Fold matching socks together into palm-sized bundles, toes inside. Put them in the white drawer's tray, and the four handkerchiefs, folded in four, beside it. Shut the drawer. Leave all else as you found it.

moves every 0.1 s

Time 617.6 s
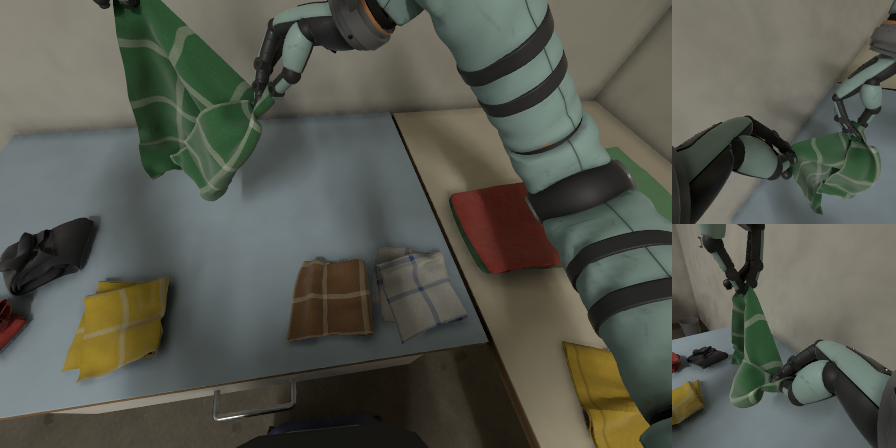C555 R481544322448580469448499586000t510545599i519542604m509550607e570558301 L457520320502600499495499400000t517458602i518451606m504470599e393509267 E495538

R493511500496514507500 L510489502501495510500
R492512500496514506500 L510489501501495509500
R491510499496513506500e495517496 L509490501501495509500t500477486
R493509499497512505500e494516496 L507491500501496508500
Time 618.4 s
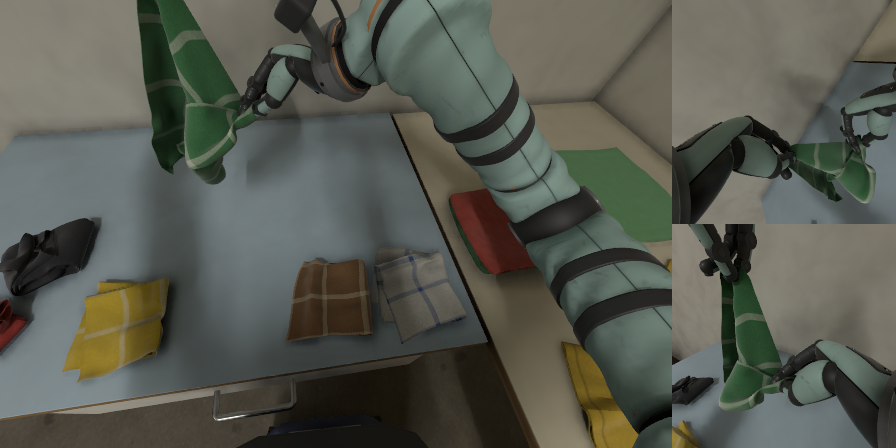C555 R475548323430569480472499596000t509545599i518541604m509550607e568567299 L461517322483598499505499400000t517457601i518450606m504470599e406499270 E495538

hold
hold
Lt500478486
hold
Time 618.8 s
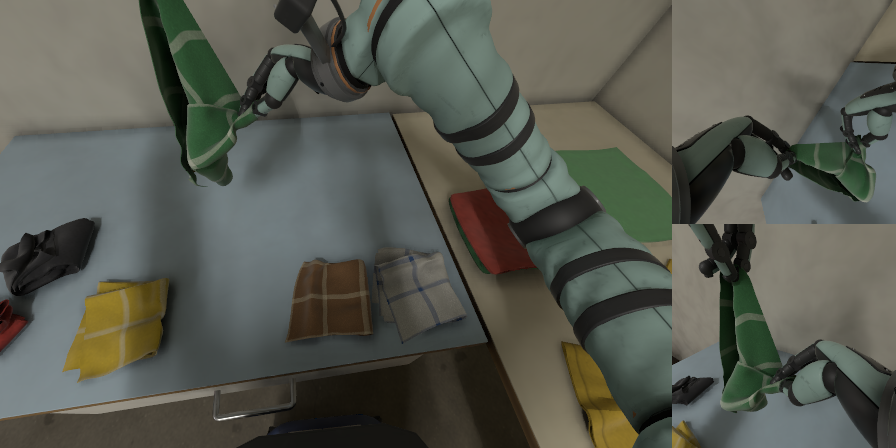C555 R475548322430569480472499596000t509545599i518541604m509550607e568567299 L461517322483598499505500400000t517457601i518450606m504471600e406499270 E495538

hold
hold
hold
hold
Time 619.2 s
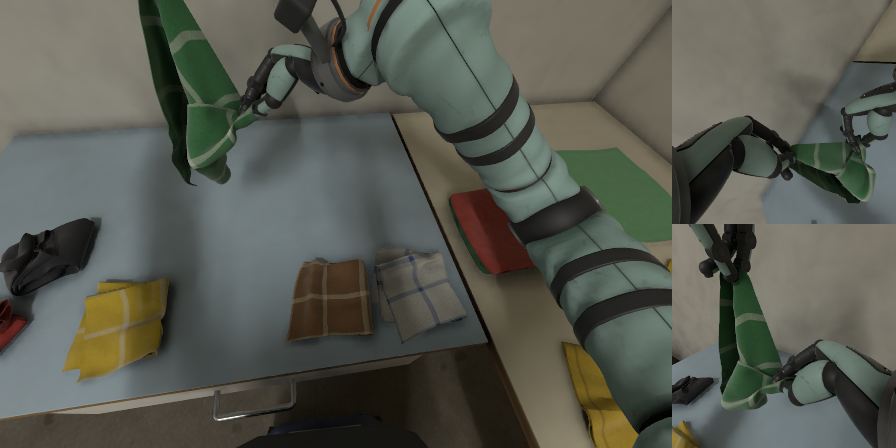C555 R475548322430569480472499596000t509545599i518541604m509550607e568567299 L461517322483598499505500400000t517457602i518450606m504471600e406499270 E495538

hold
hold
hold
hold
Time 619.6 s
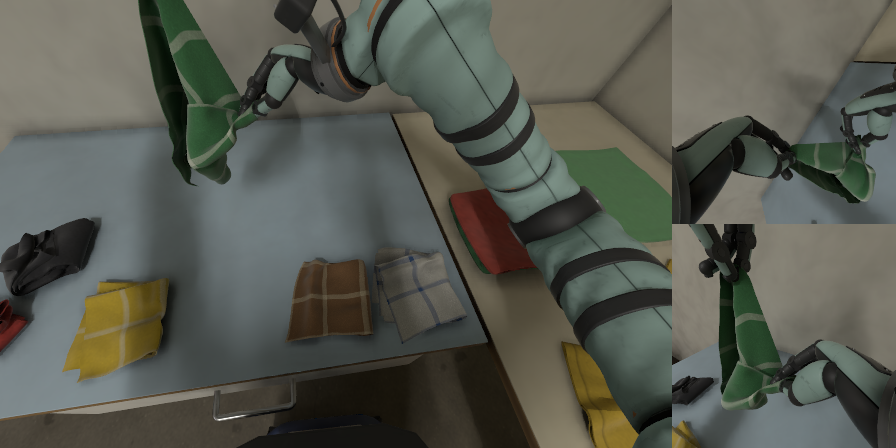C555 R475548322430569480472499596000t509545599i518541604m509550607e568567299 L461517322483598499505500400000t517457602i518450606m504471600e406499270 E495538

hold
hold
hold
hold
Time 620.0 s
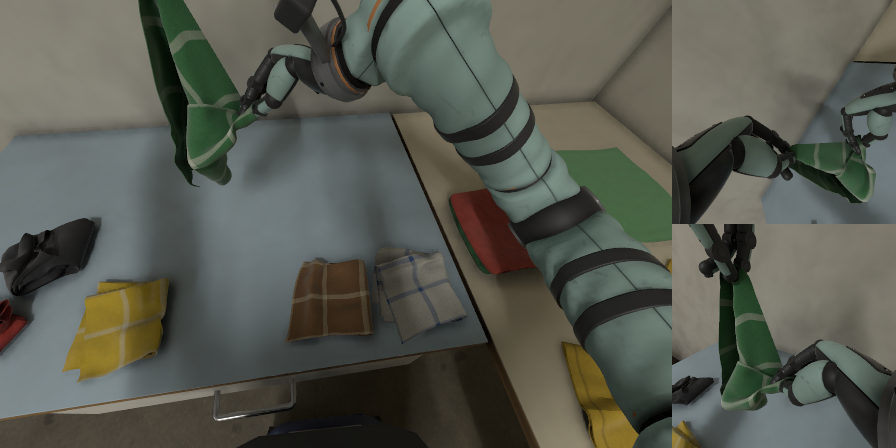C555 R475548322430569480472499596000t509545599i518541604m509550607e568567299 L461517322483598499505500400000t517457602i518450606m504471600e406499270 E495538

hold
hold
hold
hold
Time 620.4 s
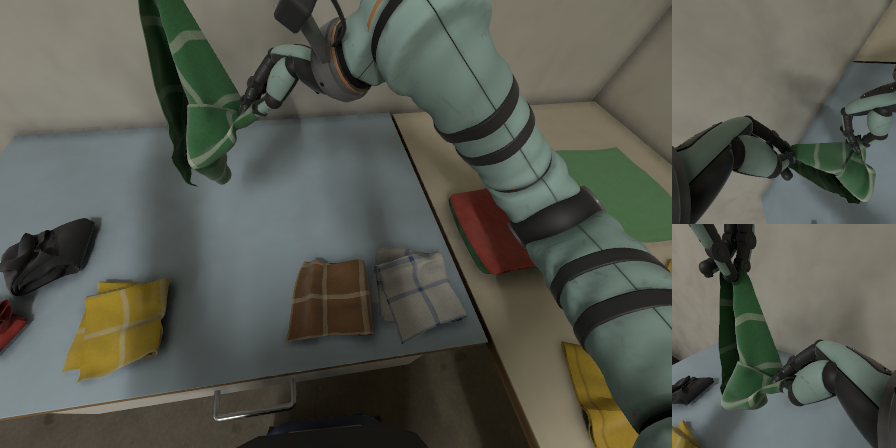C555 R475548322430569480472499596000t509545599i518541604m509550607e568567299 L461517322483598499505500400000t517457602i518450606m504471600e406499270 E495538

Rt506511494i498489494m495486493
R500501499t504496501i499500499m495493495
R500500499t504486505i499506502m494497498
Rt505478506i499515503m497504498 L499494498
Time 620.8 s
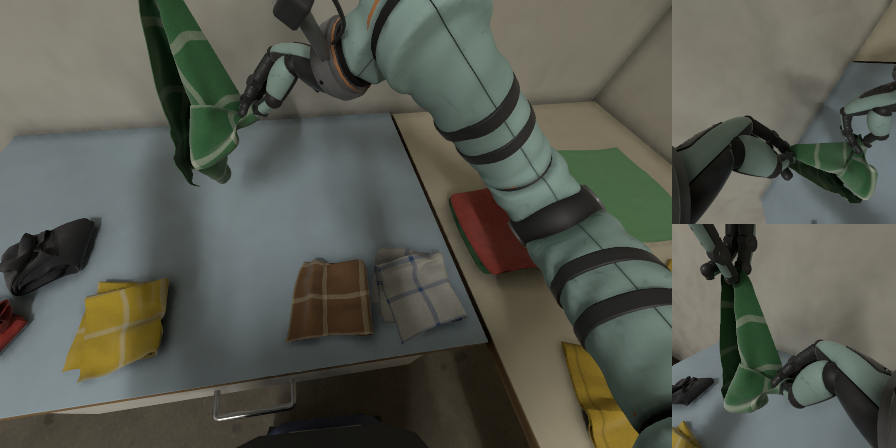C555 R475548322430569480472499596000t507543599i518542603m505550607e568567300 L461517322483598499505500400000t517457602i518450606m504471600e406499270 E495538

R501501500t507480506i500512503m497500498
R501500500t507474505i499516501m498507498
R500499499t506483503i500509501m497506501
R500499499t505478501i499514499m497514501
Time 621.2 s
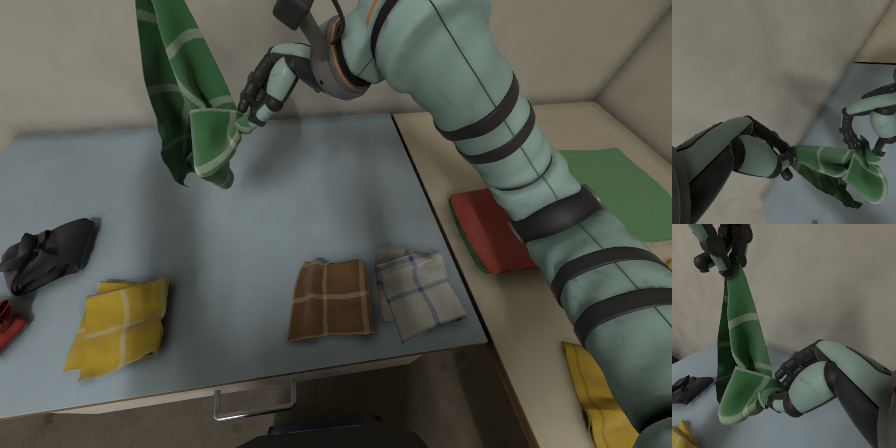C555 R475548323431569480472500596024t515519605i517558606m503554604e568567300 L461516321483599499505500400000t517457602i517451606m504471600e406499270 E495538

R500497499t502487500i500509500m499511501
Rt498498499i500503500m501506501
Rt497505499i501498500
Rm501499500
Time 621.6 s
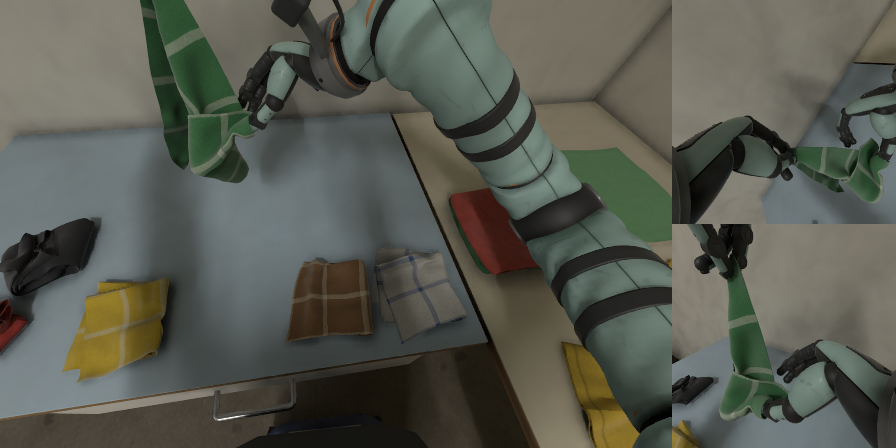C555 R475548323431570480472500596035t514515604i518562605m503562605e568566300 L461516321483599499505500400000t517457602i517451606m504471600e406499269 E495538

Rt498505500
Ri500499500
hold
hold
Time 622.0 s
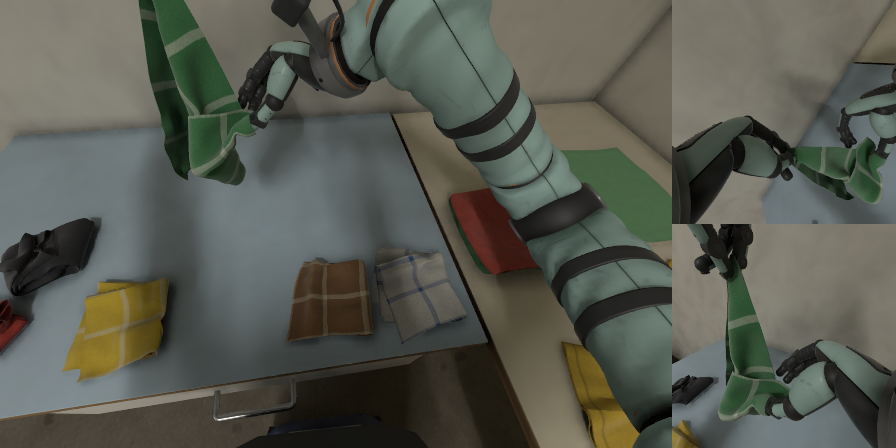C555 R475548323431570480472500596030t513518605i518561605m503561605e568566300 L461516321483599499505500400000t517457602i517451606m504471600e406499269 E495538

hold
hold
R503495500
R506491501
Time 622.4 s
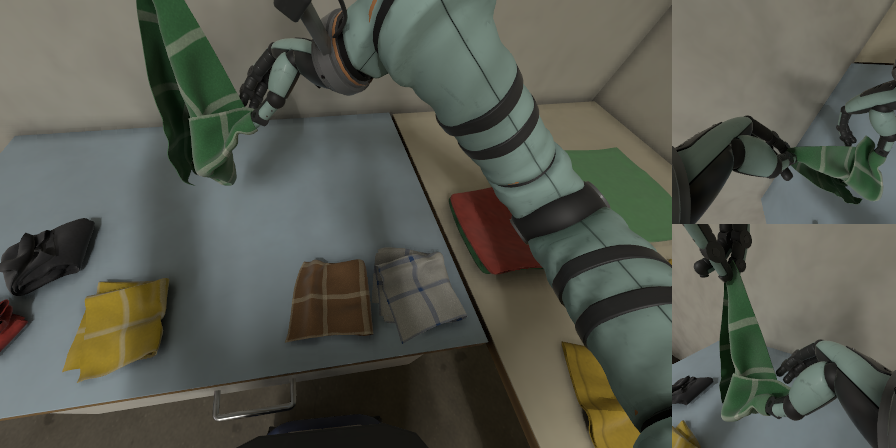C555 R476547323431570480472500596030t513518605i518561605m503561605e568566300 L461516321483599499505500400000t517457602i517451606m504471600e406499269 E495538

R510488501
R514487502t500501500
R515490503t500500499m500499500
R515494504500499500500t500501500i500499500
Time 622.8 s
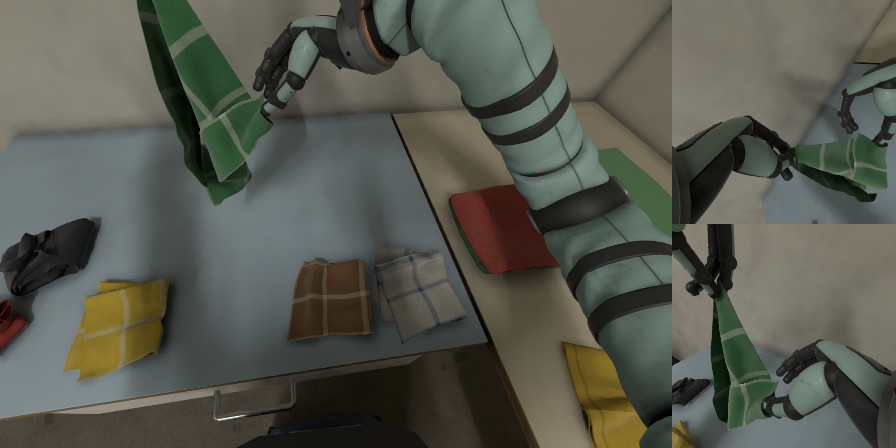C555 R482543325431570480472500596029t513519604i518561605m503561605e572563300 L461516321483599499505500400000t517457602i517451606m504471600e406499270 E495538

R515499505500496500500t500504499i500498500
R516503506500494500500t500501500m500499500
R517505507500493500500t500503500i500498500
R515505506500492500500t501507499i500495499m500497500
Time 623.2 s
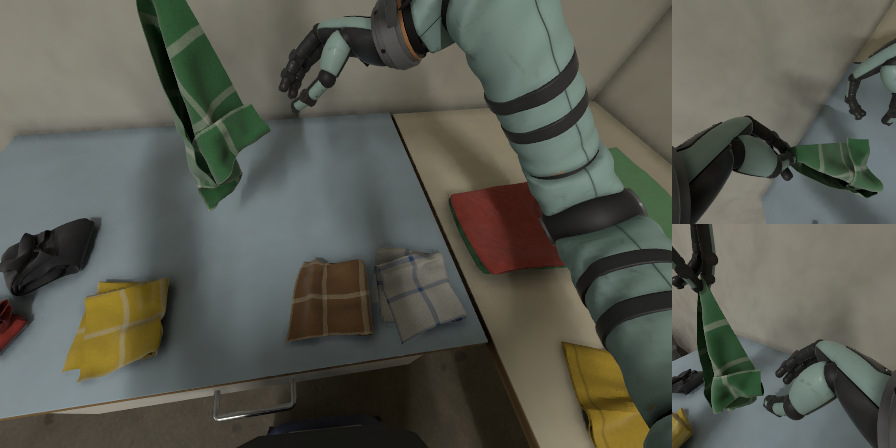C555 R489545328433569473463500593025t513521604i518558605m503560605e577565298 L461516321483599499505500400000t517457602i517451606m504471600e406499269 E495538

R511504504500492500500t500499500i500499500m500501500
R508503503500494500500t500505499i500496499m500498500
R504501501t499497501i500502501
hold
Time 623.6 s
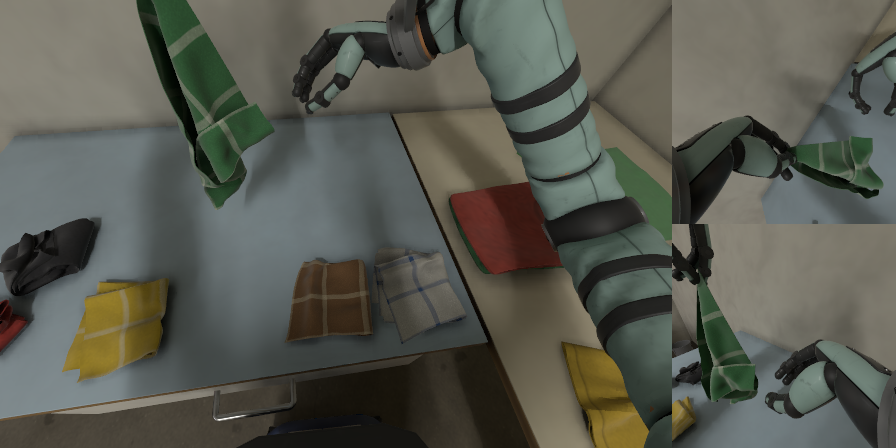C555 R492546329435569469457500590021t513523604i518556605m503558605e579567297 L461516321483599499505500400000t517457602i517451606m504471600e406499269 E495538

hold
hold
hold
hold
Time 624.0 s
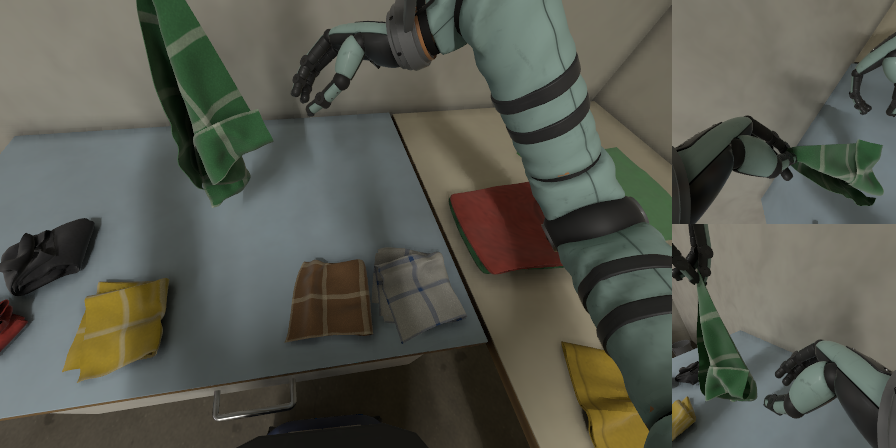C555 R492546329435569469457500590024t512521605i518558606m503557605e579567297 L461516321483599499505500400000t517457602i517451606m504471600e406499269 E495538

hold
hold
hold
hold
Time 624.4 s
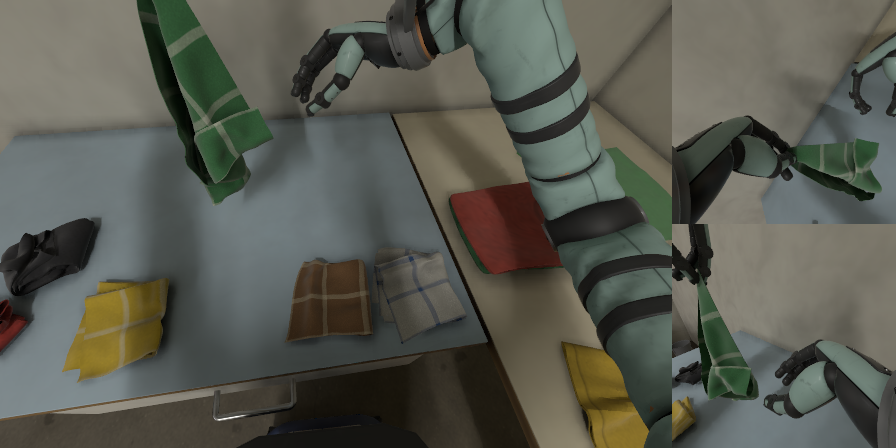C555 R492546329435569469457500590024t512521605i518558606m503557605e579567297 L461516321483599499505500400000t517457602i517451606m504471600e406499269 E495538

hold
hold
hold
hold
